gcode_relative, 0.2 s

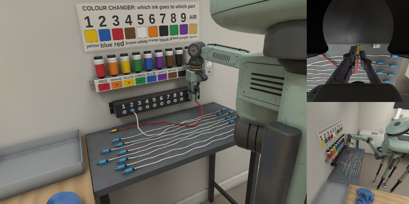R 754 -178 106, 11 0 -99, 0 -100 0, 12. Base. Camera -10 360 416, 88 -35 -33, -40 -91 -8

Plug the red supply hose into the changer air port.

G91 G1 X5.3 Y-0.6 Z-0.2 A0.0 B0.0 C0.0 S0.0
